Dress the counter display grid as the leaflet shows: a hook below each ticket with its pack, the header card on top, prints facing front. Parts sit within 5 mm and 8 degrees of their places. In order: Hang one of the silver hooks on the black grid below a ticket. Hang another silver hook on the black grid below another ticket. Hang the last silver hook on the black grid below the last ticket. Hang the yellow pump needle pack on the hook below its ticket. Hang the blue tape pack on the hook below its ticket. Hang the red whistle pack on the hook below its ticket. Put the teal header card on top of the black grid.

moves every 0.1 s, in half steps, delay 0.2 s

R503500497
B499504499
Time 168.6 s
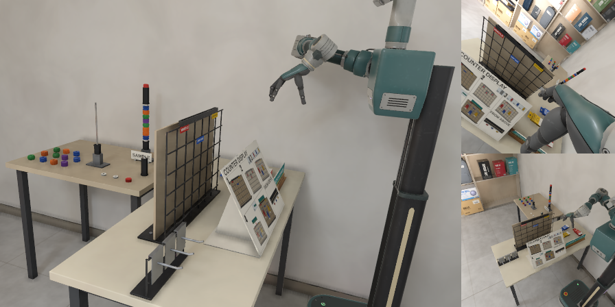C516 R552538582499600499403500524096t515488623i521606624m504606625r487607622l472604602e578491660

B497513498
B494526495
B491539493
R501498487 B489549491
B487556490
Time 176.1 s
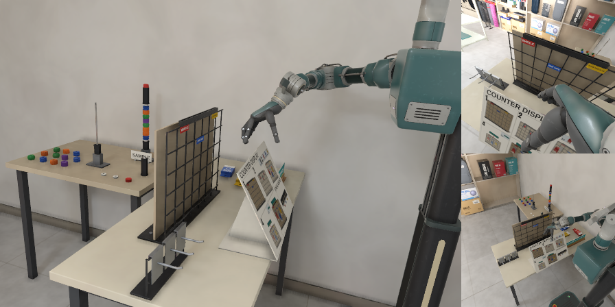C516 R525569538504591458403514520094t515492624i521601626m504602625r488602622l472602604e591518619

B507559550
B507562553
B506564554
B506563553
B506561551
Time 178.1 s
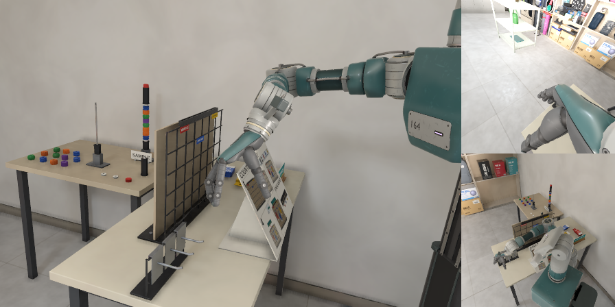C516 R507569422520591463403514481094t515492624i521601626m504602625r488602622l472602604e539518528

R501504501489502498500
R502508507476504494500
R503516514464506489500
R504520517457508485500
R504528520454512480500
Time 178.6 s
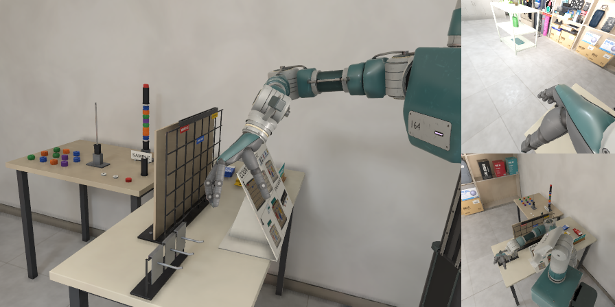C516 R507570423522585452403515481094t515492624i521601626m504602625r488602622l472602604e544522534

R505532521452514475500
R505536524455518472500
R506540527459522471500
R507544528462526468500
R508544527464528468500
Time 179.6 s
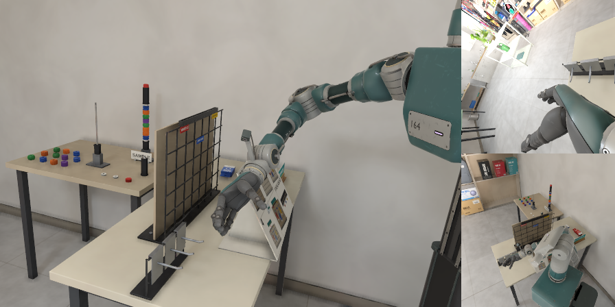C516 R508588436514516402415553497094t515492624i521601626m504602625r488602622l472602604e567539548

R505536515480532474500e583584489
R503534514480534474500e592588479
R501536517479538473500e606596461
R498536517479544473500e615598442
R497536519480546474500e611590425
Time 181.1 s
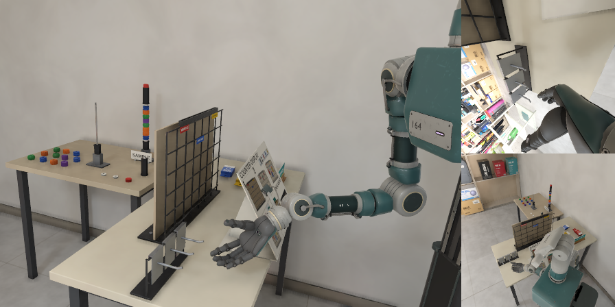C516 R499616453411490455481597514094t515492624i521601626m504602625r488602622l472602604e628587473

hold
hold
hold
R500498494
hold
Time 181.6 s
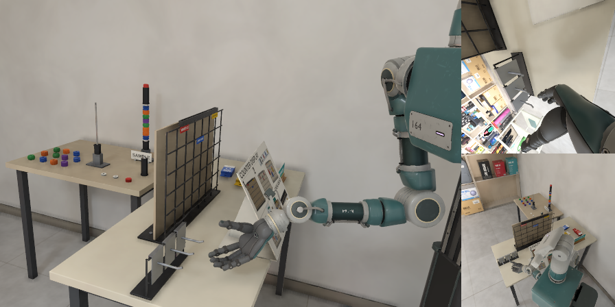C516 R498616453409491461484598514094t515492624i521601626m504602625r488602622l472602604e628587467

R503498497497498503500
R508494500491496510500
R516492501482494516500
R523490499474490522500
R525490499470490524500
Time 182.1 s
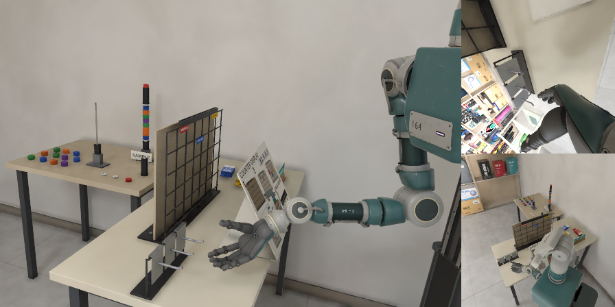C516 R499615453410484460479597508094t515492624i521601626m504602625r488602622l472602604e630587475

R524492500468494520500
R521494500472498513500
R517496499479500508500
R510498498487500505500
R504498498
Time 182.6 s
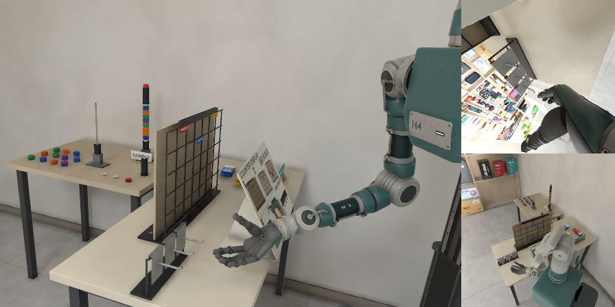C516 R505612454416459464463591483094t515492624i521601626m504602625r488602622l472602604e627585505

hold
hold
hold
hold
Re495498512
Re488496522
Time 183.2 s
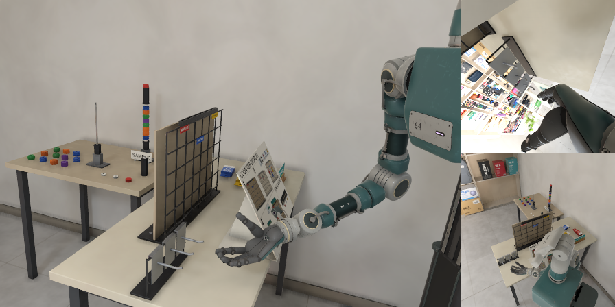C516 R505611454417456465461590479094t515492624i521601626m504602625r488602622l472602604e626585507

Re483492528
Re478490534
Re469488543
R501500499e459484552
Re449478556
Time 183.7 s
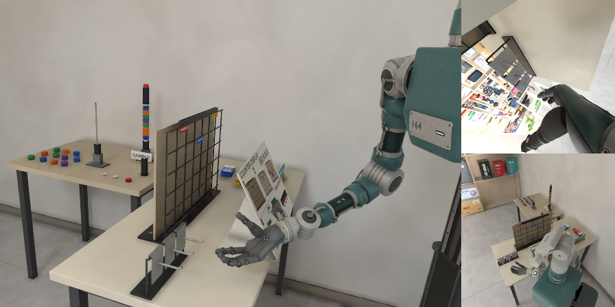C516 R505611454417456465461590479094t515492624i521601626m504602625r488602622l472602604e621583515

R503500500e440474557
Re436472553
R501500499e434470546
R501500499499500499500e434470540
Re435468533
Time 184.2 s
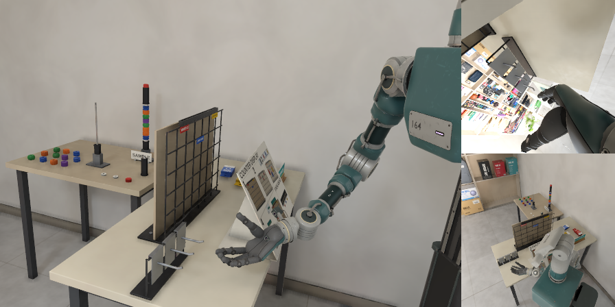C516 R505611454417456465461590479094t515492624i521601626m504602625r488602622l472602604e605576529

R503500500500502500500e435468527
Re434468522
R503500500e436468517
Re438468511
R501500499501500499500e451474507
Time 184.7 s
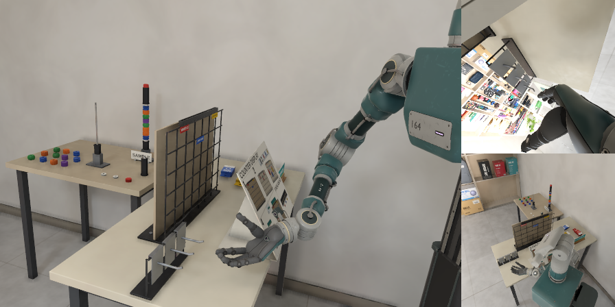C516 R505611454417456466461589479094t515492624i521601626m504602625r488602622l472602604e588568535

Re475486504
hold
hold
hold
R492508500498508496500
R480518504498518490500
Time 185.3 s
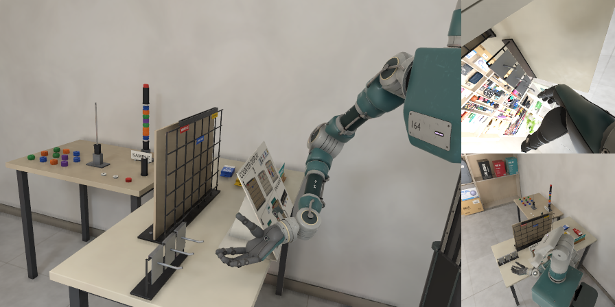C516 R505611454417456466461590479094t515492624i521601626m504602625r488602622l472602604e581565536

R473524506501530484500
R473524506502536480500
R479522502502540474500
R480518501501542472500
R479514500503542470500
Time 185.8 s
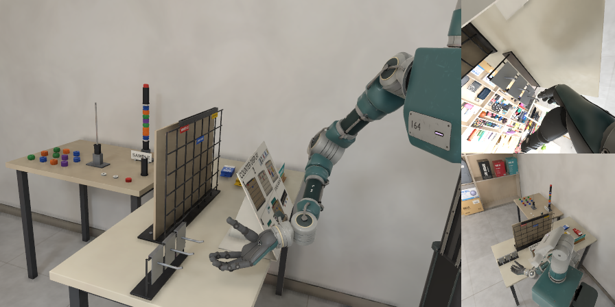C516 R499617456406468487469594488094t515492624i521601626m504602625r488602622l472602604e580571527

R476512500504542471500
R470512500504538474500
R465512500505532477500
R466510502503524481500
R473508500502514489500
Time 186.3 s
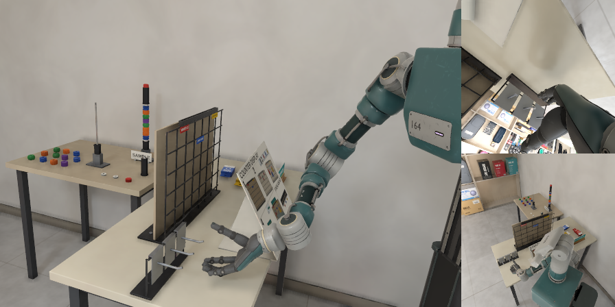C516 R491622458403492522492600498094t515492624i521601626m504602625r488602622l472602604e574576512

R487504499501508496500
hold
hold
hold
R482506505
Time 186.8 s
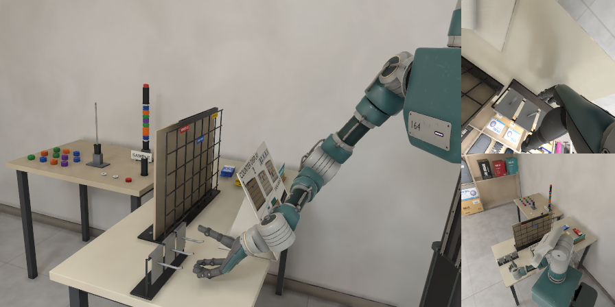C516 R487624459405499532499600500094t515492624i521601626m504602625r488602622l472602604e571577507

R461514510
R447520514499498501500
R444522514497498500500
R446518515
R453514514
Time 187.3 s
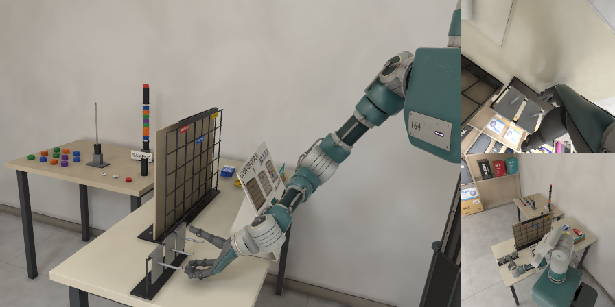C516 R478628461405499531499600500094t515492624i521601626m504602625r488602622l472602604e567575504

R465510512
R473504508
R478502507
R480500504
R489498503
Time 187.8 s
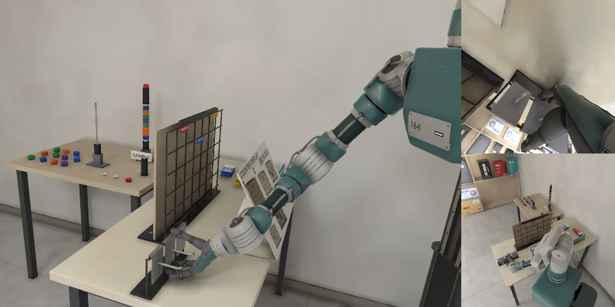C516 R467631464405499531499600499094t515492624i521601626m504602625r488602622l472602604e563573501

hold
hold
R501498499
Rt500502500i500502499m500497500r500498500l500499501
Rt500508500m500492500r500492500l501494503
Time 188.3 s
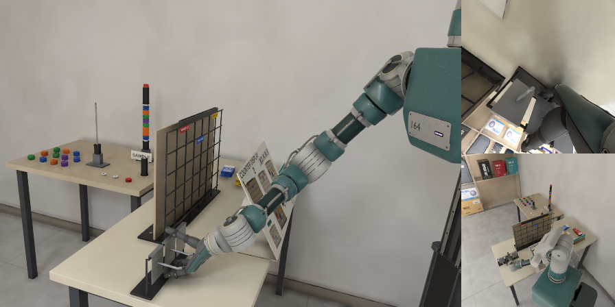C516 R464631465405500531499600499094t515492624i521602626m504602625r488602622l472602604e562573500

Rt500511500m500488500r500488500l501490504
Rt500511500m500488500r500489500l500490504
Rt500501500i499500500m500502500r500501500l500501500
Rt500506501i500495501m500504500
Rt499513502i500492502m500502500
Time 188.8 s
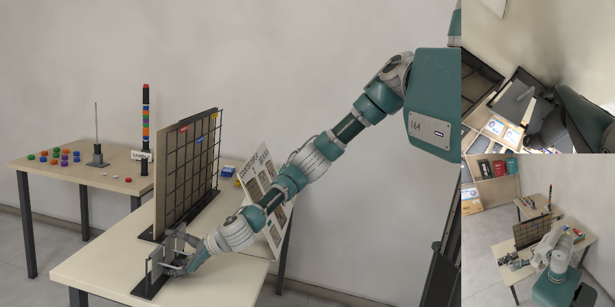C516 R464631465405500531499600499080t516500624i521602626m504590625r487592622l472592608e562573500

Rt500514502i500494502r500498500
R503498500500500500500t501516501i500493502m500496500r500498500l500499501
R504498498495500490500
R508496497493500478500i500492502r500498500
R511492497490500466500t500514500
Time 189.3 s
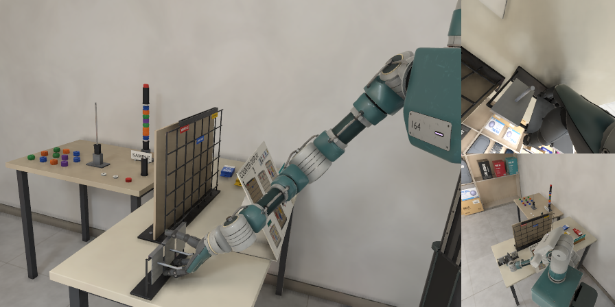C516 R465631465405503531502600497078t515501625i521600626m504590625r488594622l473594607e562573501

R513490495488500460500
R511490497488500462500
R508488494490500469500
R503480497495500482500
R499468499
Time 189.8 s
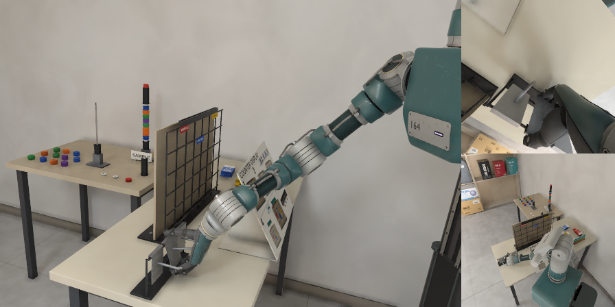C516 R467631464411536529533593488077t515502625i521600626m504589625r488593622l473593608e558569504

R511458497
R525450493499500501500
R534436496497500503500
R533424506497498506500
R525420529497498506500
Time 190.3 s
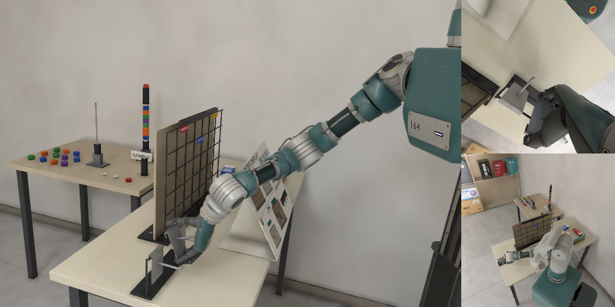C516 R471619464412538528535593486077t515502625i521600626m504589625r488593622l473593608e558566510

R515420554497498506500
R506426573
R504434579500500503500
R500438584
R500442586
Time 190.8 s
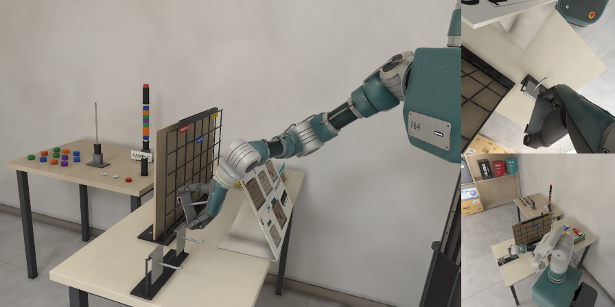C516 R474599479410535525532594485077t515502625i521600626m504589625r488593622l473593608e562559528

R500446589503502500500
R501450591
R501450591503502500500
R503454589503502497500
R506458586503502497500
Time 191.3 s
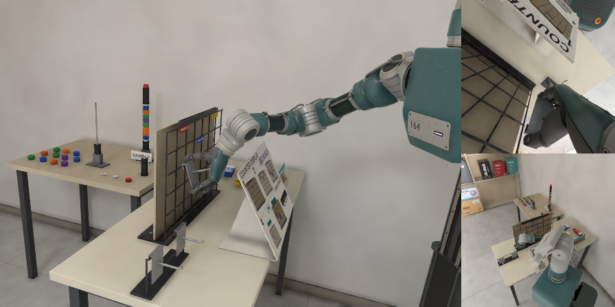C516 R474585504410535527532594486077t515502625i521600626m504589625r488593622l473593608e568546545

R508462580504502498500
R510472560506502497500
R508480539503502497500
R504490517
hold
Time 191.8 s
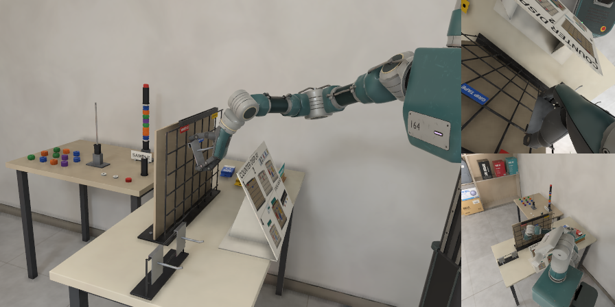C516 R475577523412536529535593488077t515502625i521600626m504589625r488593622l473593608e575536554

R503498497
hold
R501498499t502514501r500497500
R486502506497502497500
R469506513491504495500
R464508516490504493500
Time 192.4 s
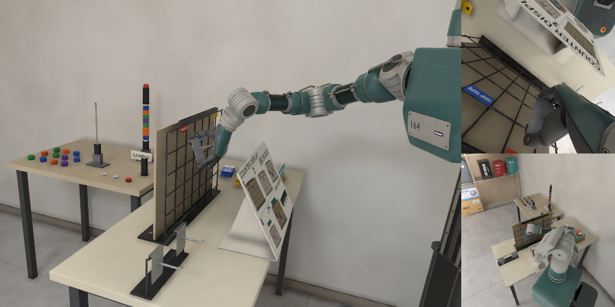C516 R474577524412538530535593487077t516502625i521600626m504589625r488593621l473593608e574536553

R467508513491504495500
R475508510
R485510505
R496514502t500514500i500493501l500501500
R506516497500500503500
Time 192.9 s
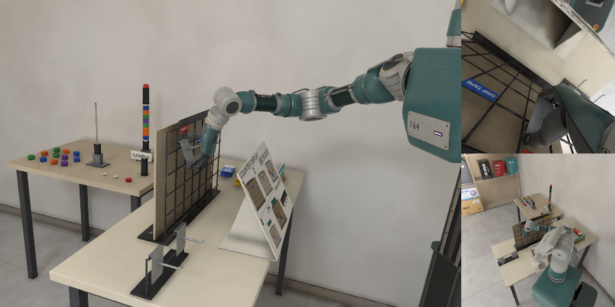C516 R465580528415543530538590481077t516502625i521600626m504589625r488593621l473593608e569538550

R507518495502500510500
R501514499505500515500r500500501
R500510497507500520500
R500506497505500518500
R501504499503500511500
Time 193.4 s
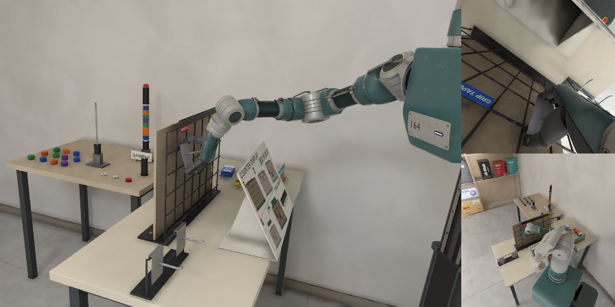C516 R466584528411533531529594483079t515500624i521599626m504589625r488593622l472594607e572540550

Rt501516501i499494501r500501500
hold
hold
Rt500508501i500497501
Rt500500499i501500500r500499500
Rt500499500i500501500m500501500r500501500l500501500
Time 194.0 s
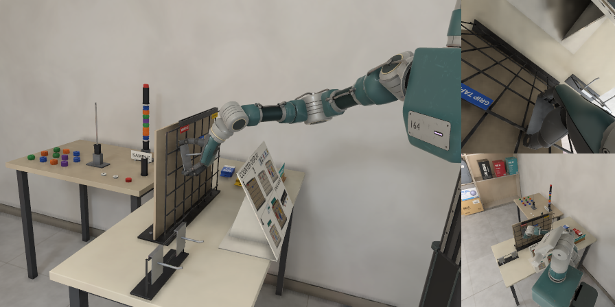C516 R465584528409528531524596485079t515500625i521599626m504589625r488594622l472594607e573540551

Rt500498500i500502499m500502500r500502500l500502499
Rt500498501m500503500r500503500l500502499
Rt500498500m500504500r500503500l500503499
Rt500495500i500502500m500509500r500505500l500506497
Ri500503500m500509500r500505499l499506497
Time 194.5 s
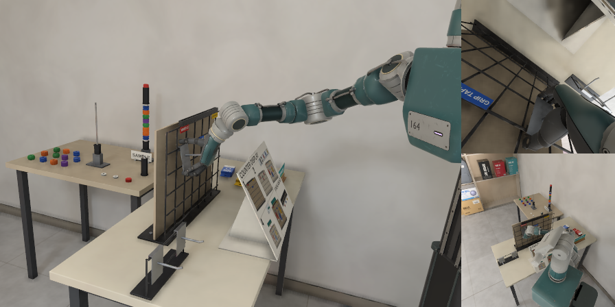C516 R465584528409528531524596485085t515496625i521601625m504593625r487596622l473595607e573540551

Ri500503499r500504499l499504498
Rl500502499
R513494495500500494500i500501500
R531486490495498485500i500501500l500501500
R545468487492500473500i500499500
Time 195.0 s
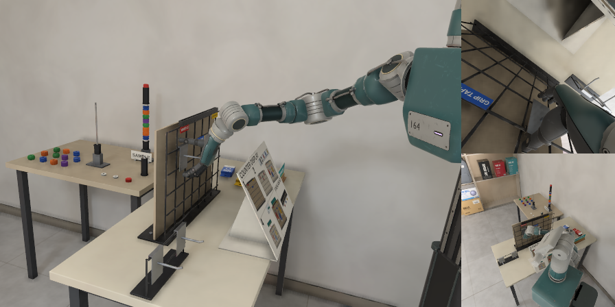C516 R466584527410529531526595485094t515492624i521602625m504601625r487602622l472601604e573540551

R553448483488500462500
R545440468484502461500
R530450446480506471500i500503499
R515480424480510490500
R507516409483516506500
